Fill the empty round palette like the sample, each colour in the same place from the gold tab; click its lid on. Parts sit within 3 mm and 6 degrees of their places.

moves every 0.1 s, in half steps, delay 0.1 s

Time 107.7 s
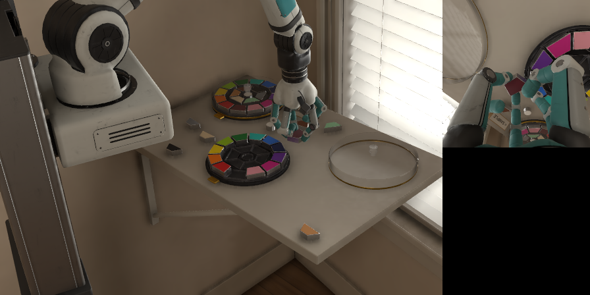C533 R530730614501600500430501572029t500476647i526491608m513517646r487517647l475491608e492578579

R469498478500602500500
R469498478500602500500
R468498477501604502500
R468498477500604500500
R469498478500604500500
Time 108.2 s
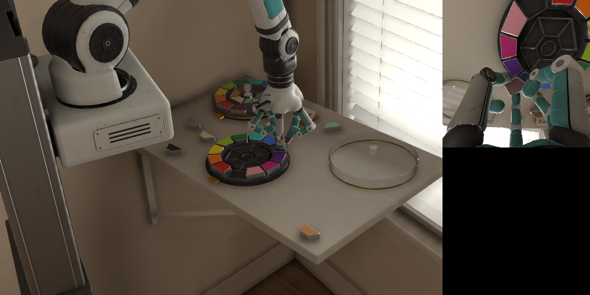C533 R521730608500600500529500596029t500476647i526491608m513517646r487517647l475491608e489575579

R467498479500602500500
R468498477500602500500
R469498478500604500500
R469498478500604500500
R467498479500602500500
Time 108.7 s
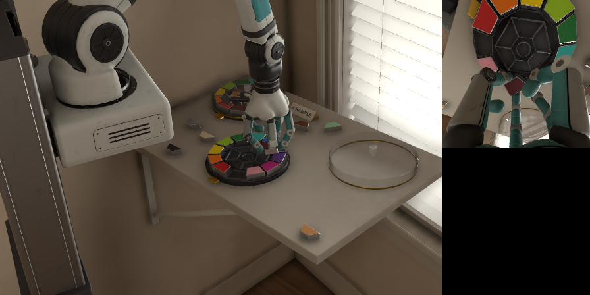C533 R512730603500600499595500530029t500476647i526491608m513517646r487517647l475491608e487572578

R466498478500602500500
R468498477500602500500
R469498478500604500500
R469498478500604500500
R468498477500602500500
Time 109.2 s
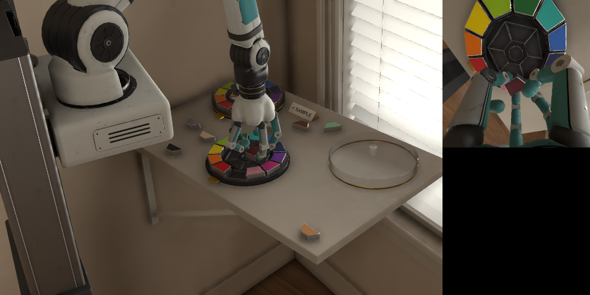C533 R504730598499600500579500439029t500476647i526491608m513517646r487517647l475491608e485569578

R468498477500602500500
R467498479500600500500
R471502481500590500500
R475506483500578500500
R482514486500558500500
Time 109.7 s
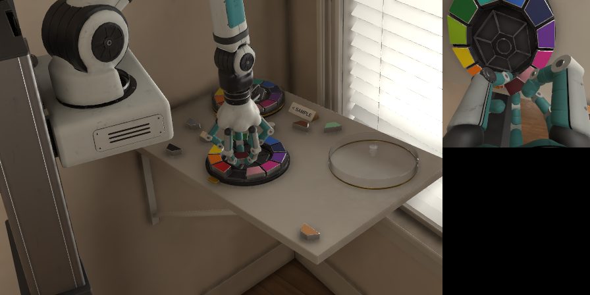C533 R495730593499600500499500400029t500476647i526491608m513517646r487517647l475491608e483567578

R487518489500538500500
R492512493500520500500
R498502497
hold
hold
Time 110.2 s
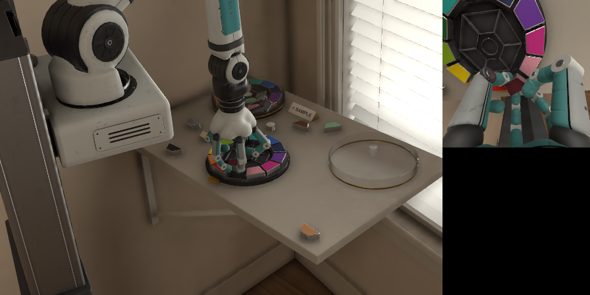C533 R492733591499600500467500405029t500476647i526491608m513517646r487517647l475491608e483570580

R500508497
R500518497502502499500
R500520497
R499516496500500500500
R499508496
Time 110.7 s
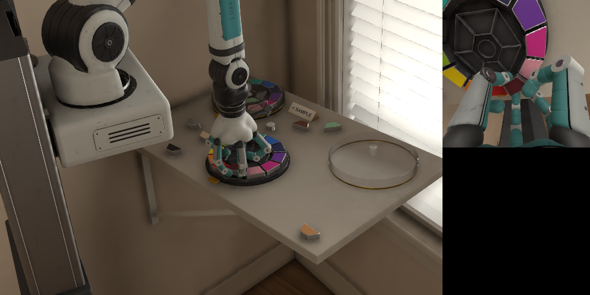C533 R493737591500600500467500406029t500476647i526491608m513517646r487517647l475491608e485573581

hold
hold
Rt500494500m504505500r496505500
Rt500491500m504505499
Rt500489499r496505499
Rt500496500m503504500r497505500
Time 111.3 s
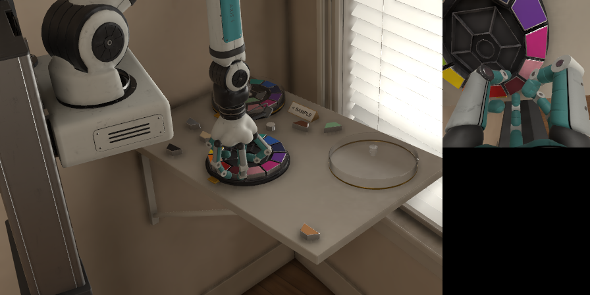C533 R493738591500600500467500406039t500469647i526491608m515521645r484521646l475491608e485574582

Rt500502500m501502501r499502500
R498500497t500505501
Rt500504500m500500501r501500500
hold
Rt500501500
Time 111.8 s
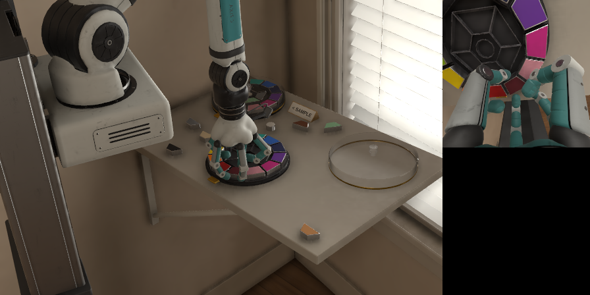C533 R493738591500600500467500406043t500470647i526491608m517523646r482523646l475491608e485574582

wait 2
R499476498
R500458500
R509466508500502500500
R521486525
R538496549500504500500
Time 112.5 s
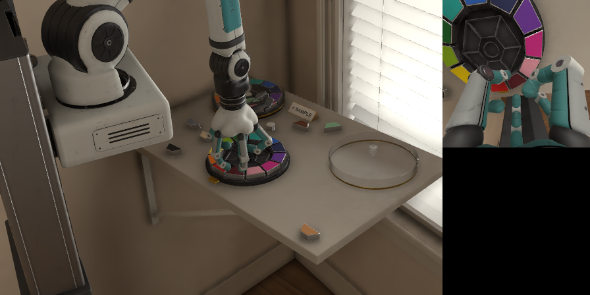C533 R494732593500600501466500406042t500471647i526491608m517523646r483524646l475491608e483569579

R553498568500506500500
R564498584500508500500
R570498592500510500500
R573498595500510500500
R573498595502510499500
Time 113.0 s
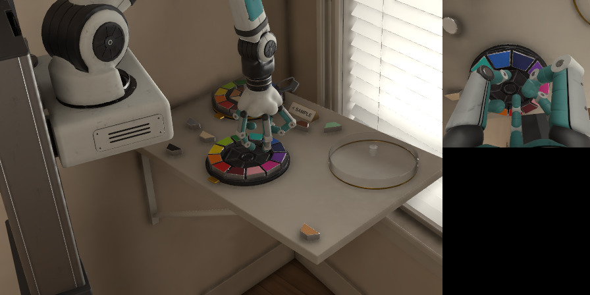C533 R511732614499600500460500409042t500471647i526491608m517523646r483524646l475491608e485574583

R574498597502510499500
R573498595502510499500
R567502585502508499500
R558506572502508499500
R541512552502506499500
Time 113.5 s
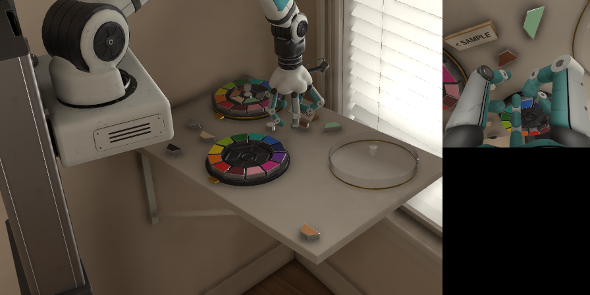C533 R530732639499600500452500412042t500471647i526491608m517523646r483524646l475491608e488589589

R525516534502504499500
R511510514
R502502503
hold
hold
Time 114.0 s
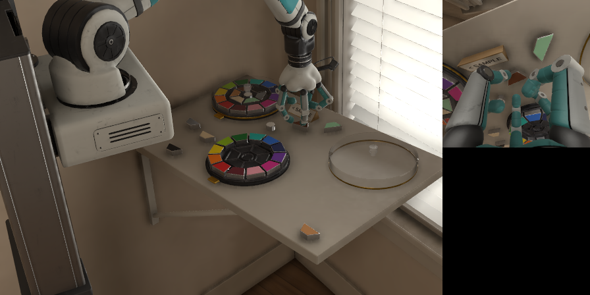C533 R535735646500600500450500414042t500471647i526491608m517523646r483524646l475491608e490598592

Rm496495500r504495501
hold
Rr503495500
hold
hold
hold
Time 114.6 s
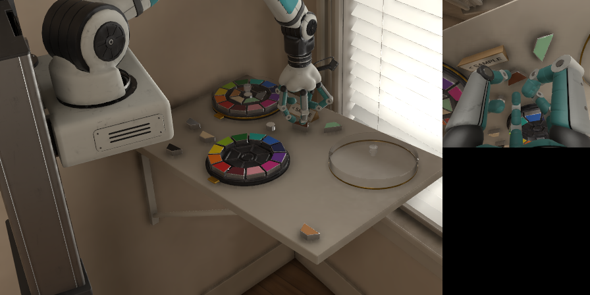C533 R535735646500600500450500414034t500471647i526491608m513519646r486519647l475491608e490598592

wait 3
R500512497
R500524497
R499528496
R499522496
R498512497
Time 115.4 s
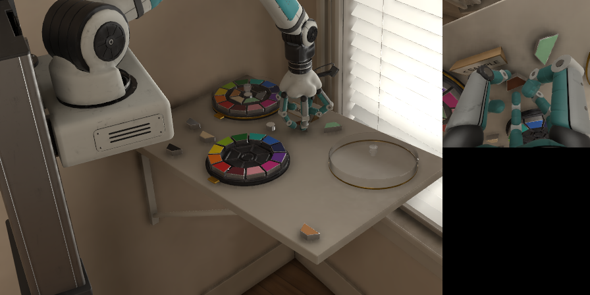C533 R536740645500600500450500414033t500471647i526491608m513518646r487518647l475491608e491602592

R499502498
hold
hold
Rt500510500m497497500r503497500
hold
Rm498497500r502497500
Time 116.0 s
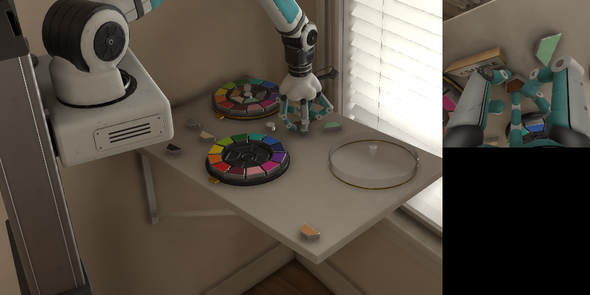C533 R536742645500600500450500414031t500473647i526491608m513518646r487518647l475491608e491603592

Rt500505499m499497500
Rt500507498m498496500r501497499
Rt500509497m498494499r502496499
Rt500510496m497492498r503494498
Rt500511495m497491496r503493497
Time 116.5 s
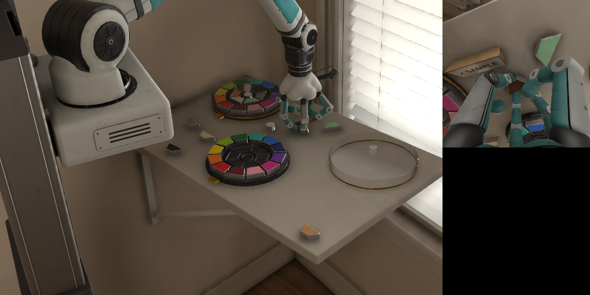C533 R536741645500600500450500414023t500480648i526491608m511516648r489516647l475491608e491603592

Rt500512494m497490495r503492496
Rt500512493m498491495r503491495
hold
hold
R499476498
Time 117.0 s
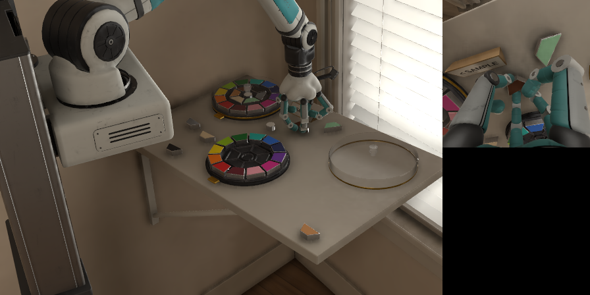C533 R536742645500600500450500414022t500481647i526491608m511516647r489516647l475491608e491603592

R499454498500498500500
R496446495500486500500
R487454489500472500500
R481468484500450500500
R474480482500430500500
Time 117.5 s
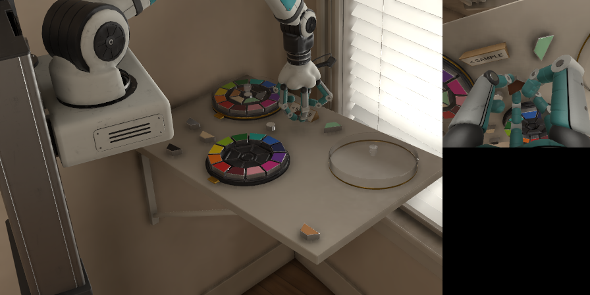C533 R535732645500600500459500409022t500481647i526491608m511516647r489516647l475491608e489595591

R469490478500414500500
R467494475500404500500
R465498473500400500500
R464498474498400501500
R464498474498400501500
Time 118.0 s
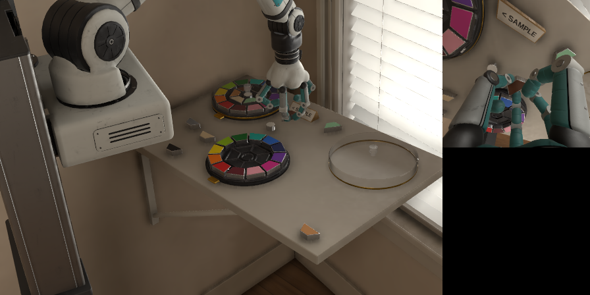C533 R528730640500600500528500404022t500481647i526491608m511516647r489516647l475491608e487587590

R465498473500398500500
R465498473501398502500
R465496473501400502500
R465498473500400500500
R464498474500398500500
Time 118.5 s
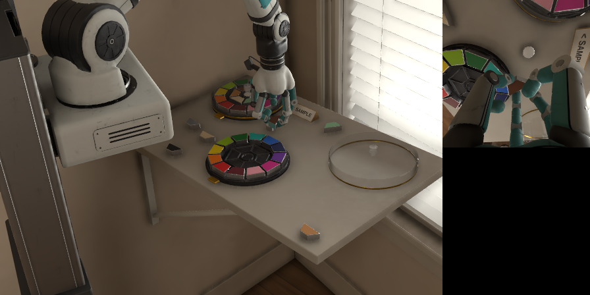C533 R518730634500600500594500467022t500481647i526491608m511516647r489516647l475491608e483581589

R464498474500398500500
R465496473500398500500
R465498473500398500500
R465498473498398501500
R465498476500398500500
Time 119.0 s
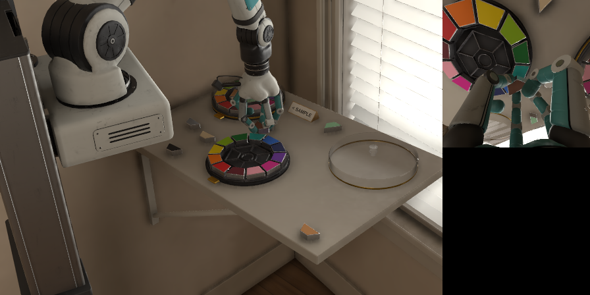C533 R508730626500600500576500565022t500481647i526491608m511516647r489516647l475491608e480576588

R464498474501400502500
R468502477500408500500
R475506479500422500500
R480514483500442500500
R487516489500462500500
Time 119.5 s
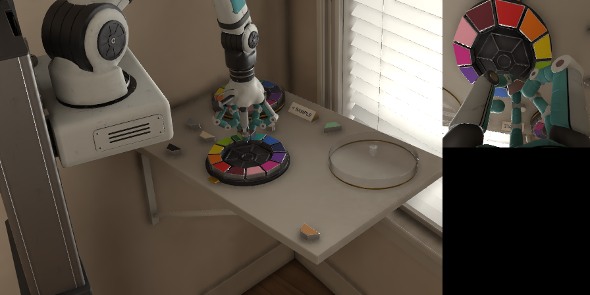C533 R499731621500600500499500600022t500481647i526491608m511516647r489516647l475491608e477574588

R492510493500480500500
R498502497
hold
hold
R499506498
R499516498
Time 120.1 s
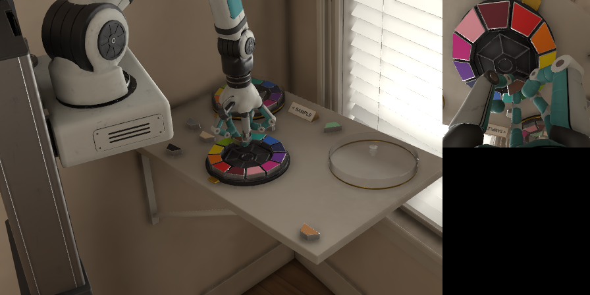C533 R497733620500600500481500598022t500481647i526491608m511516647r489516647l475491608e477575589

R500518497
R500514497
hold
R499502498
hold
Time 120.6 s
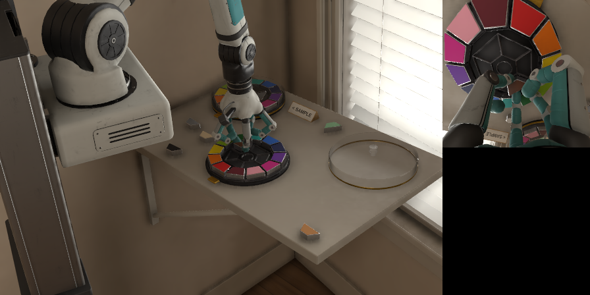C533 R498737620500600500481500598022t500481647i526491608m511516647r489516647l475491608e478579591

hold
Rt500495500m502502500r498502500
Rt500491500m503504500r497504500
Rt500491499m504505500r496505500
Rm502504500r498503500
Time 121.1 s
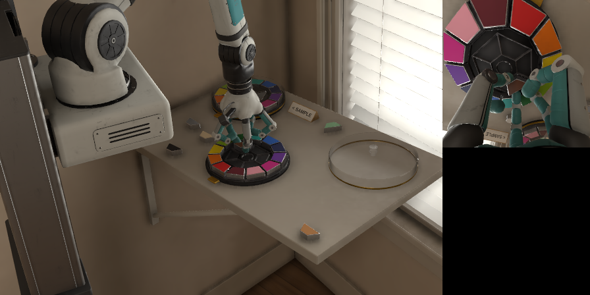C533 R498738620500600500481500598025t500478647i526491608m512516647r489516647l475491608e478579591

Rt500501500m501503501r499502501
R499498498t500504501m500501502r501501502
Rt500505501m497498501r503498501
Rm495496500r504496500
Rr504496500
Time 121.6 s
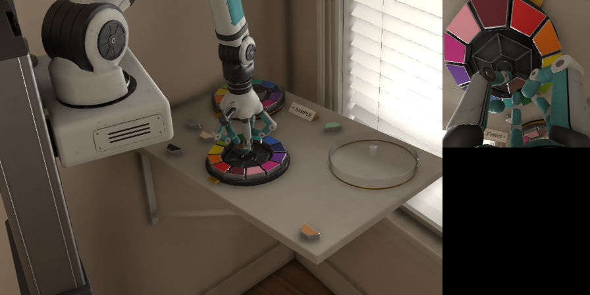C533 R498737620500600500481500598030t500475647i526491608m513518647r488518647l475491608e478579591

Rm499499500r500499500
Rm502501500r498501499
Rm505503500r495504500
Rt500495499m505504500r496504500
Rm502502499r499501501
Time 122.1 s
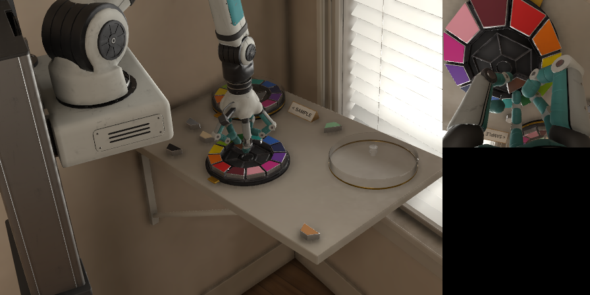C533 R497737620500600500481500598027t500476647i526491608m512517647r488517647l475491608e478579591

Rr502500501
Rm499500500r504499501
Rr505500501
hold
hold
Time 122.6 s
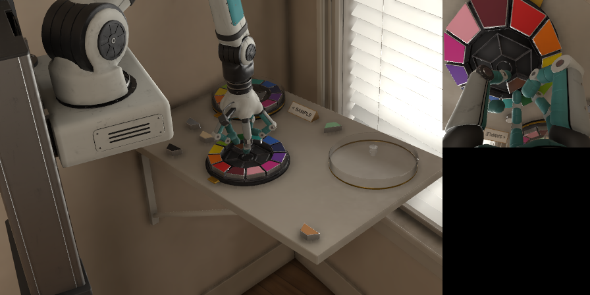C533 R498737620500600500481500598031t500472646i526491608m513518646r490517648l475491608e478579591

Rr499501499
Rr495503500
Rr493502500
Rm501501500r495501500
Rr497501500
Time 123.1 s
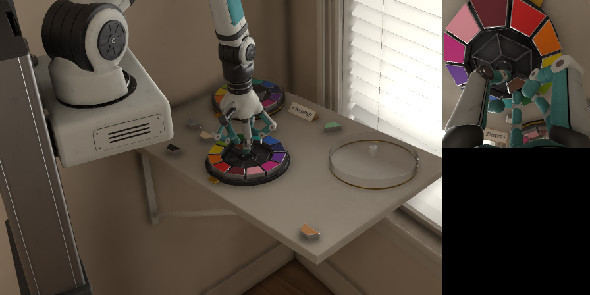C533 R497737620500600500481500598031t500472646i526491608m513518647r488517647l475491608e478579591

Rr500501500
R499494498r502501501
R499476498m500500501r504501501
R497462500500502500500r503500501
R489468508500510500500r500499499
R477486522500520500500r498499499
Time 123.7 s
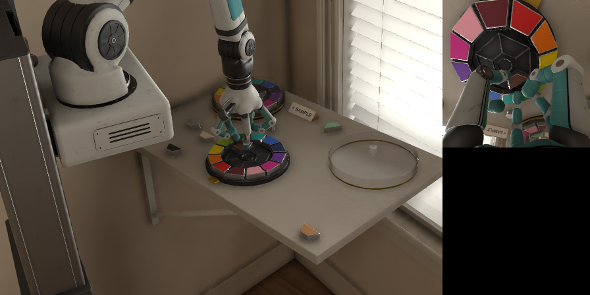C533 R497733620500600500481500598032t500472646i526491608m514518647r489519648l475491608e477575589

R462496543500534500500m500500499
R447498559500548500500
R435498573500560500500
R427498579500566500500
R424498583503570500500
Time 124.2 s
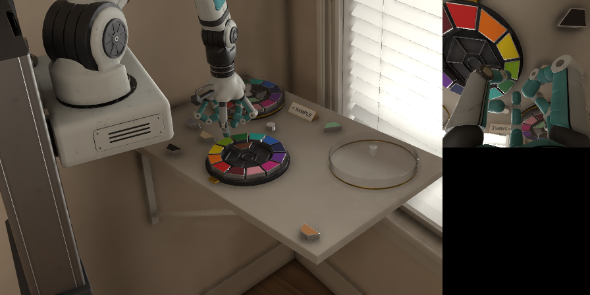C533 R486732633500600499518501598032t500472646i526491608m513518646r488518647l475491608e468576595

R424498583503572500500
R430502574501568502500r499500500
R440506564501558502500
R457512546500542500500
R474516529500528500500
